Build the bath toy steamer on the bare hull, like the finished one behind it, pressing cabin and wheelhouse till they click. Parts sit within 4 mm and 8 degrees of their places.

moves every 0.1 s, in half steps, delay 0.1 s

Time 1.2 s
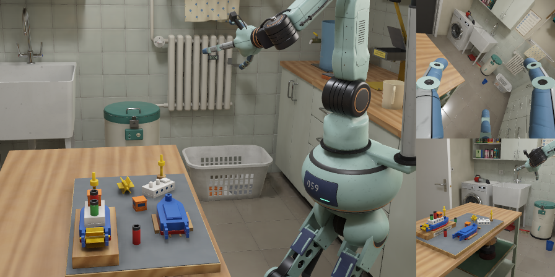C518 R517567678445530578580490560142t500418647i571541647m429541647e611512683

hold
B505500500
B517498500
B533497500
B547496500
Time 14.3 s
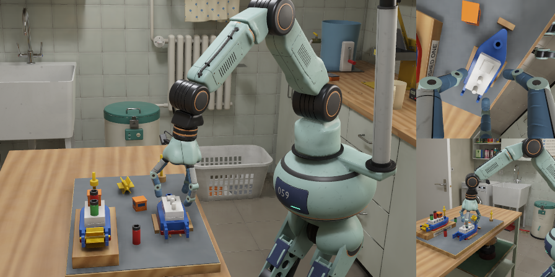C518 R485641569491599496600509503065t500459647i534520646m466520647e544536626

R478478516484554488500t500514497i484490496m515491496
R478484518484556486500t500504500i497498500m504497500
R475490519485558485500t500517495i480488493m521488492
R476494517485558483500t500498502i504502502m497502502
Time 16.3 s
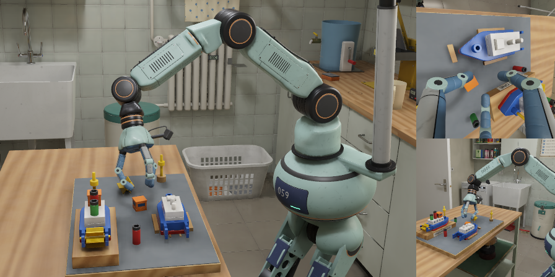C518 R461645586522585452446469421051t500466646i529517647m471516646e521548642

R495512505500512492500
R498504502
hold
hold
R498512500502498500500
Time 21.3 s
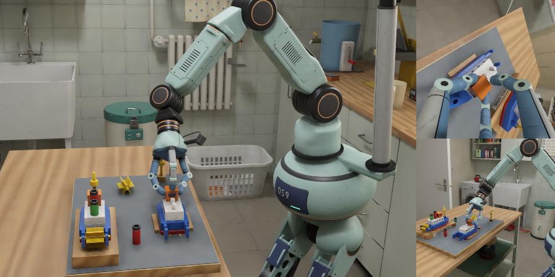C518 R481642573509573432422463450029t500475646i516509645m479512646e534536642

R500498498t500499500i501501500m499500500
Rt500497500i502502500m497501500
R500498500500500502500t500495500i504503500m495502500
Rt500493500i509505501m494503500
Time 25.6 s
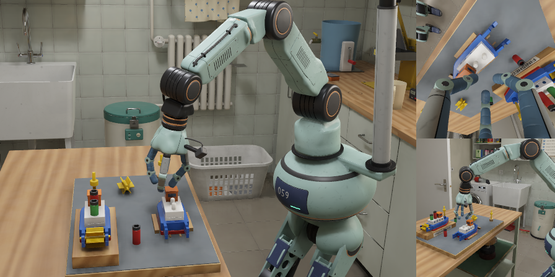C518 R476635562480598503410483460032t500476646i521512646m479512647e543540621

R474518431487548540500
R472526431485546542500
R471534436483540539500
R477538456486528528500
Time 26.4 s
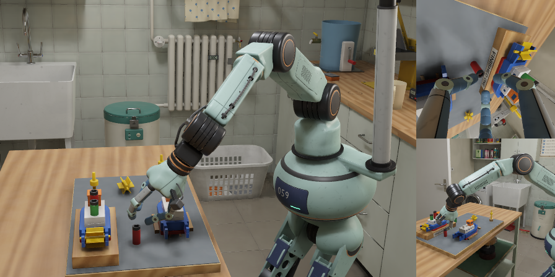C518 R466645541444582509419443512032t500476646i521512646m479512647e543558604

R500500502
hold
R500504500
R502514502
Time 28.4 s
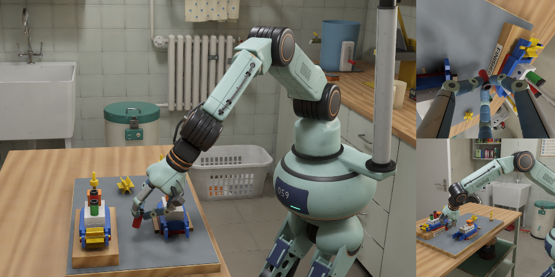C518 R467642546448585507415447509014t500487645i514507646m486506646e544552608

R539416555501480478500
R542424560501478478500
R541446558501478478500
R536478553500480480500
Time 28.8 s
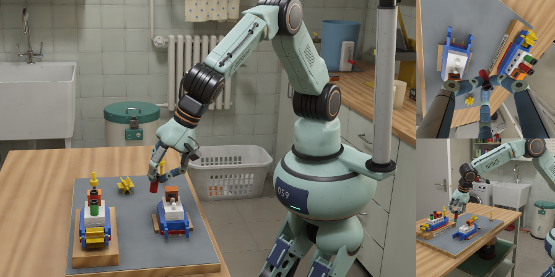C518 R476624557460592500409460495014t500487645i514507646m486507646e549535623

R527520538499484484500
R519550527499490487500
R511558515499494494500
R505548507
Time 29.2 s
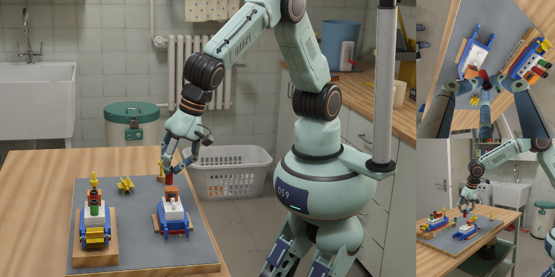C518 R482626566471596495406470484014t500487645i514507646m486507646e551530630

R502526502
R500508500500500498500t500505498i487496494m513497494
hold
hold
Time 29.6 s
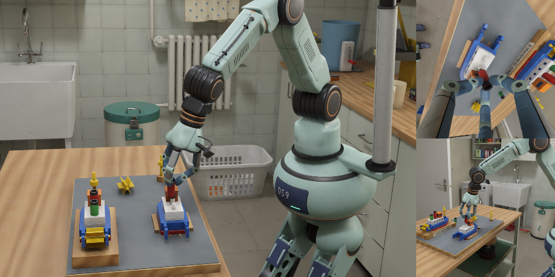C518 R483633567472596495406472483014t500487645i514507646m486507646e550531629

hold
R502502498500500502500
R505506497
R507508497i486496494
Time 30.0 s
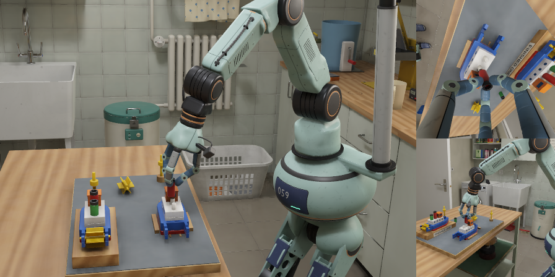C518 R483633567472596495406471483014t500487645i514508646m487507646e550531629

R504510501502500500500
R502510500
R500510500i486496493
R500510500
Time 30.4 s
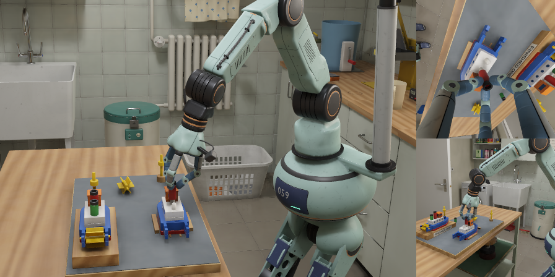C518 R484636566471596496406471483014t500487645i514508646m486507646e550532628

R500510500
R500510500
R500510500
R500508500
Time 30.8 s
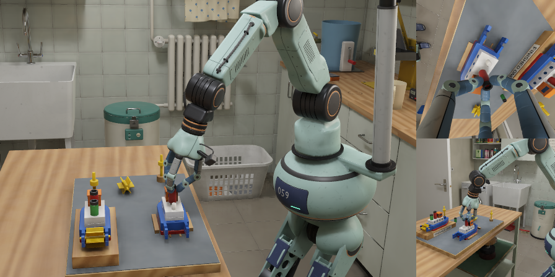C518 R484638566471596496406471483014t500487645i514508646m486507646e549532627

R500508500m514497494
hold
Rm514497493
Rt500504498
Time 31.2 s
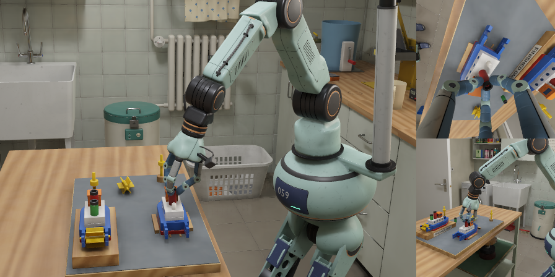C518 R484639566471596496406471483014t500487645i514508646m486508646e549533627

hold
Rt500503498i490497495m510497495
Rt500501500i496499499m503499499
R500498500t500499500i501500500m499501500
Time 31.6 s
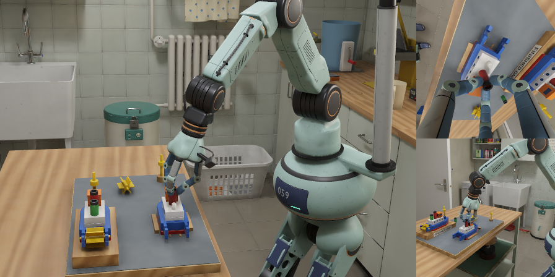C518 R484639566471596496406471483015t500487645i515508646m486508646e549533627

Rt500497500i503502500m497502500
R500496500t500496500i503502500m497502500
R502482500
R504466501t500497500i501501500
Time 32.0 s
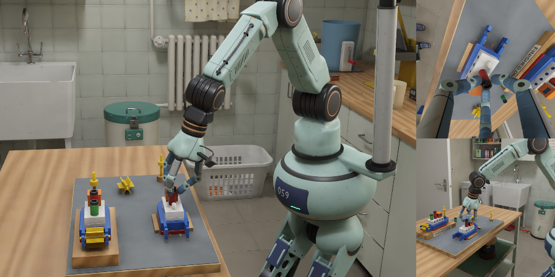C518 R484637567471596496406471483022t500483646i518510646m483510646e550532627

R499458504500500502500t500497501m499501500
R488460510499500504500t500494501i503502500m496502500
R461472518498502508500
R435490529498504510500m497502500
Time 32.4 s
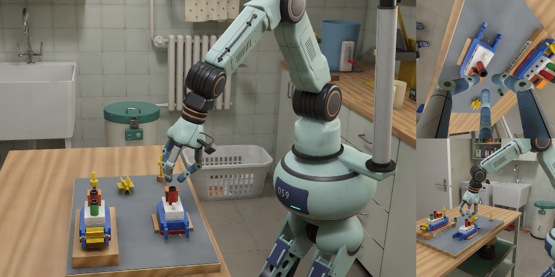C518 R482630568469595495407469483028t500478646i519511646m481511646e551530630

R415508535499504512500
R406518537499504514500t500499500
R406526537497504516500
R406532537497504516500
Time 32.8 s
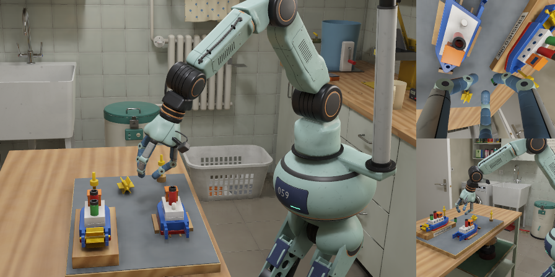C518 R461632577459591495410459487033t500476647i521512646m479512646e544533631

R407536535499504516500
R409540534499504516500
R414544531497504514500
R420548528497502512500
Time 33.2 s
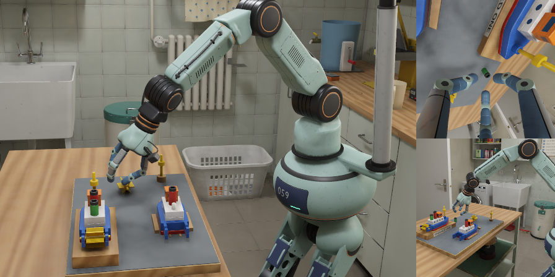C518 R443640583451587495414451490033t500475647i521512646m479512646e536539631

R441544518498502510500
R465534509
R485518503
R495506503
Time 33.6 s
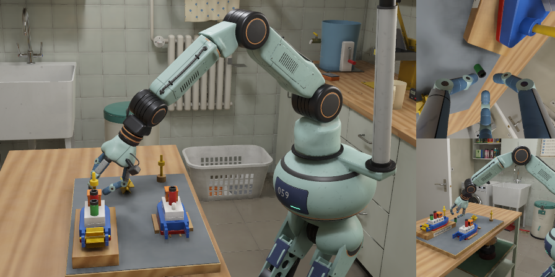C518 R432648587447585495416447492033t500475647i521512646m479512646e528547630

hold
R500500500
R500502498
R498512498
R496522499500500502500
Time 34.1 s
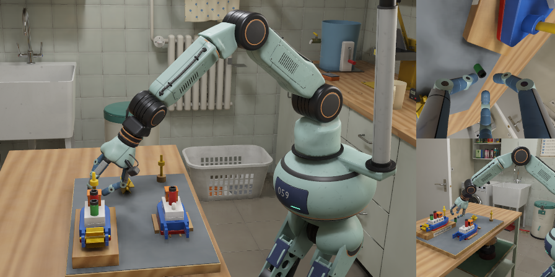C518 R432648587447584495416446491033t500475647i521512646m479512646e527548630

R494530501
R492532500t500505500i496498500m504498500
R492530498
R492524498t500505500i496498500m504498500
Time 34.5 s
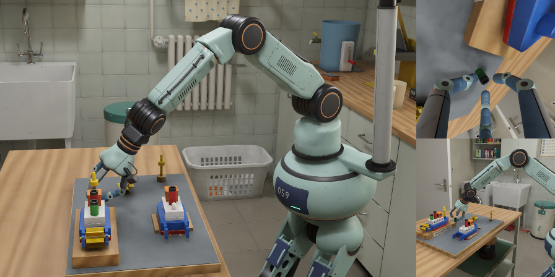C518 R430654587446584495416446492031t500477647i520512646m479512646e525551629

R496514499t500505500i496498500m504498500
Rt500505500i496498500m504498500
Rt500505500i496498500m504498500
Rt500501500i498499500m500499500
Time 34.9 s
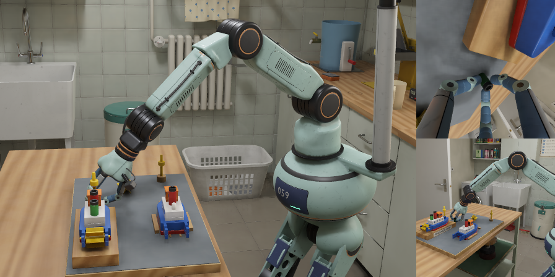C518 R429657587446584495417446492020t500483647i516509647m484509647e524553628

R500498500t500503498i495497497m505497497
R500484498t500507497i491494495m509494495
R505468497500498498500t500510495i488493493m513493493
R522450490503494497500t500508496m512495494
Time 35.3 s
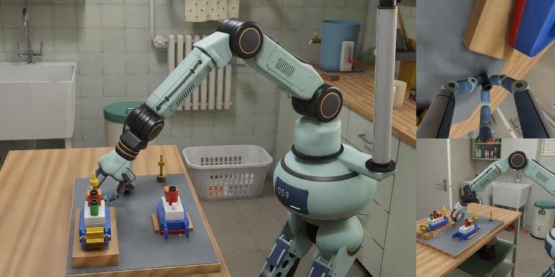C518 R430655586446584494416446491015t500486646i514507646m485507646e525551628

R539436482506488493500
R552428474506484491500
R559428472506482489500
R564430469506482489500
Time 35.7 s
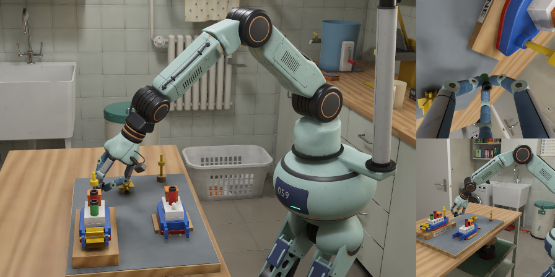C518 R437643583450586493415449483014t500487646i514507646m486508646e531544630

R566432467504480489500
R569436464505478487500
R571440464505476487500
R573446463505476487500i488496495
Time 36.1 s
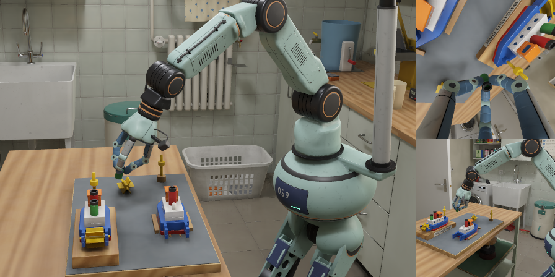C518 R452628576458590489415457468014t500487646i514507646m486508645e540535632

R580452462505474487500
R583466458505474487500
R583484458503474486500
R571510462503476488500
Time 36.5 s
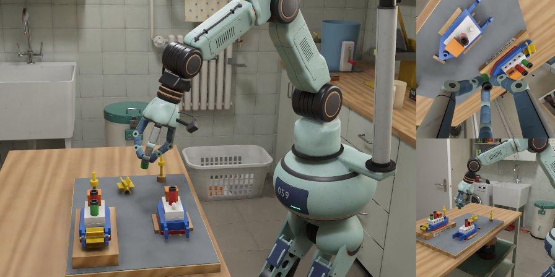C518 R469618567469594486420466451014t500487645i513508646m486508646e548530633

R560536470500478490500
R541564478500484492500
R525576487501492496500
R514568493500496498500
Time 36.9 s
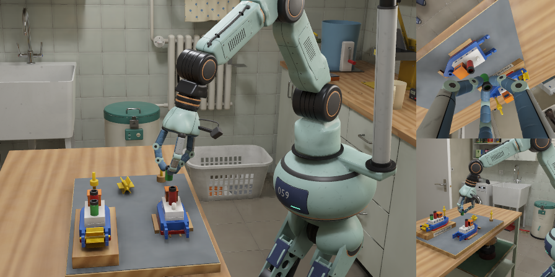C518 R483625560478596483426472439014t500487645i513508646m486508646e550530631

R507546497i488494494m512496495
R502524500
hold
hold
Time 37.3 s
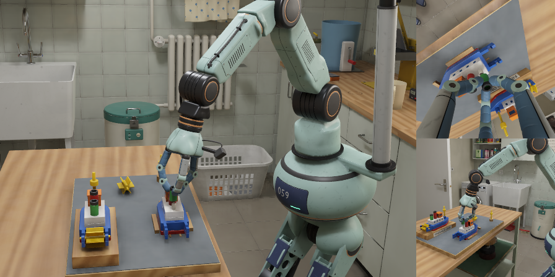C518 R484636559479596482427473437014t500487645i513508646m486508646e548533628

R500500500
R500504502501500496500
R500506502502500492500
R500508502502500492500
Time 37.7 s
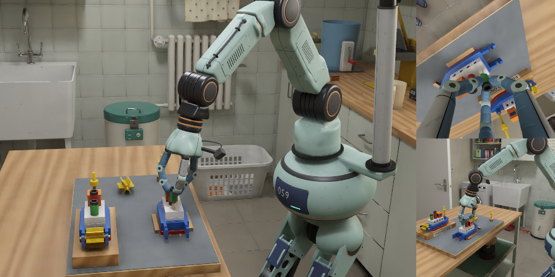C518 R484637559481597483427474437014t500487645i513508646m486508646e548533628

R500510502501500494500
R500510502
R498510502
R500510500
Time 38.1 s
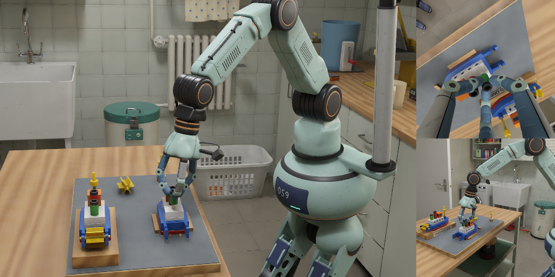C518 R484639560484597483426477437014t500487645i513508646m486508646e546534627

R500510500
R500510500
R500510500
R500510500
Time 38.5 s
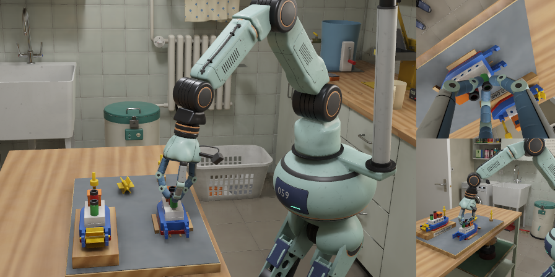C518 R484641560484597484426477437014t500487645i513508646m486508646e545535626

R500510500
hold
R500502500t500506497i488495493m512496494
hold
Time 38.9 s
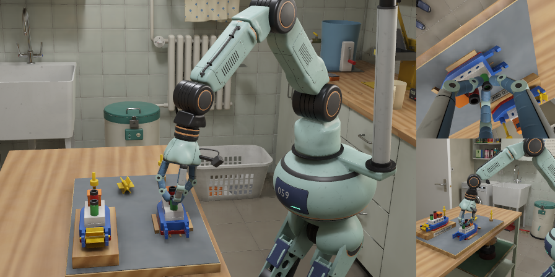C518 R484642560484597483426477437014t500487645i513508646m486509646e545536626

hold
R500500500t500503498i494498497m506498497
R500498500t500501500i500500501m500499500
Rt500498500i502501500m498501500
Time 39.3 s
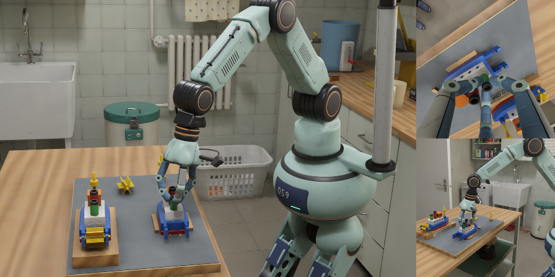C518 R484642560484597484426477437015t500486646i514508646m486509646e545536626

R500496500t500496500i503502500m497502500
R502482500m497502500
R503468505t500497500m498501500
R501458515500498500500t500497500i502501500
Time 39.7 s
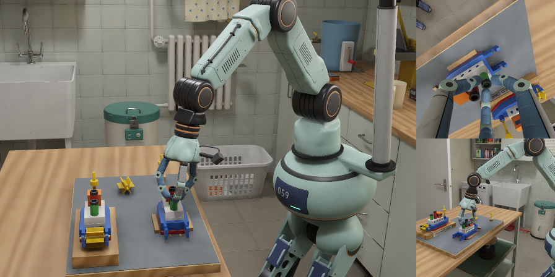C518 R485640560484597483426477437022t500483646i517510646m483511646e546535626

R500456529498496502500t500493501i505502501m496502501
R496462556495492503500
R491470582493488503500
R487478598491484504500
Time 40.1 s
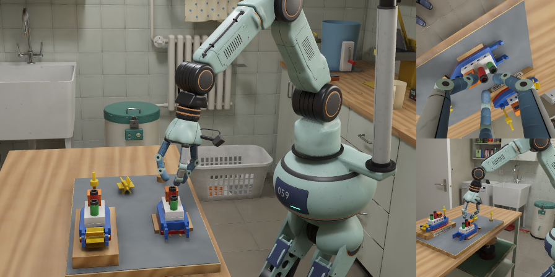C518 R484631569483597480429474434032t500476646i521512647m480512647e549529633

R487488601491484506500m499500500
R484494603491484506500
R485498601491484506500
R485500601492484507500
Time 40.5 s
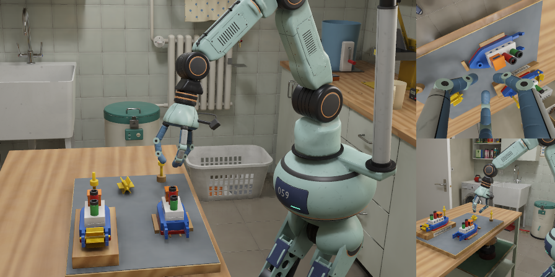C518 R480628591482594471438466429033t500475647i521512647m479512647e554522646

R484502603492484507500
R483506601492484507500
R483510601492484509500
R483512601492484509500
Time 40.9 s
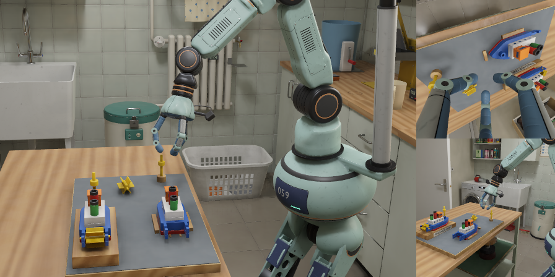C518 R476629616480590461450457425033t500475647i521512647m478512647e556519656

R483514601492484510500
R482520594492484510500
R482524584492486509500
R485526562494490507500
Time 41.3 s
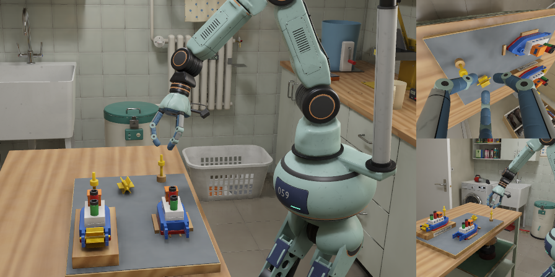C518 R473632634479586454461449423033t500475647i521512647m478512647e553520661

R490526537499494504500
R495516515
hold
R500500500500500500500
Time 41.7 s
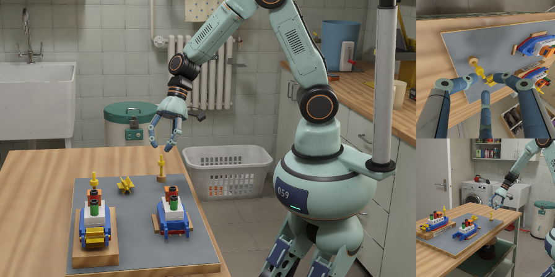C518 R471637642479585452465447423033t500475647i521512647m478512647e547522664

hold
hold
R498512500500500502500
R496524499
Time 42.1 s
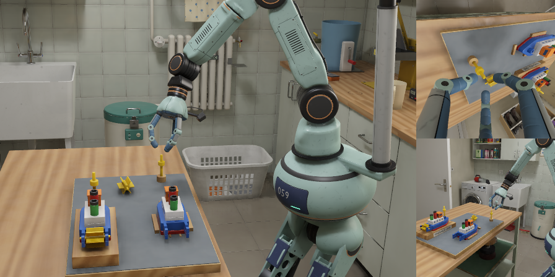C518 R471637642478585451465447423033t500475647i521512647m478512647e546522665

R495530497
R495530493
R496530491
R496530491t500505500i495498500m505497500
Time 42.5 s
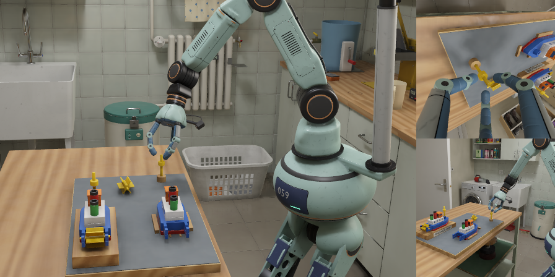C518 R470644640478585451465447423033t500475647i521512647m478512647e541525664

R495530493
R497526493t500505500i495497500m505497500
R499514496t500505500i495497500m505497500
Rt500505500i495497500m505497500
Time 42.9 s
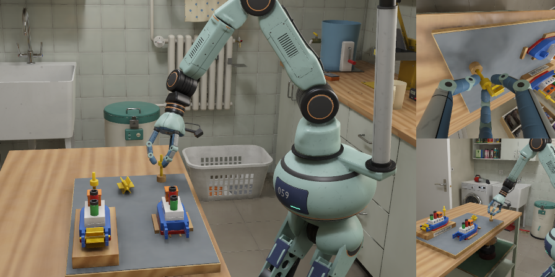C518 R469649639478585451465447423021t500482647i516509647m484509647e537528664

Rt500505500i495497500m505497500
Rt500501500i498499499m502499499
Rt500505497i492495495m508495495
Rt500510494i486492491m514492491
